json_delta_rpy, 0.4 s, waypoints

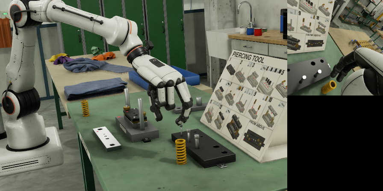R 492 -503 133, 2 -2 -100, 57 -82 3, 58, tips 22 26 176, 33 106 178, 9 105 177, -14 57 94, -31 56 84. Base. Camera 129 -1501 469, 27 93 -24, 95 -30 -9

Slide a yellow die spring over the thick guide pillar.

{"arm": {"position": {"x": 7.9, "y": -47.6, "z": -30.2}, "rotation": {"roll": -0.6, "pitch": 0.0, "yaw": 0.0}, "thumb": {"thumb_x": 0.1, "thumb_y": 0.1, "thumb_z": 0.0}, "index": {"index_x": 0.2, "index_y": -0.5, "index_z": 0.1}, "middle": {"middle_x": 0.0, "middle_y": -0.6, "middle_z": 0.0}, "ring": {"ring_x": -0.1, "ring_y": 0.0, "ring_z": 0.0}, "little": {"little_x": 0.3, "little_y": 0.0, "little_z": 0.1}}, "base": {"forward": -0.1, "left": 0.0, "turn_left": 0.0}}
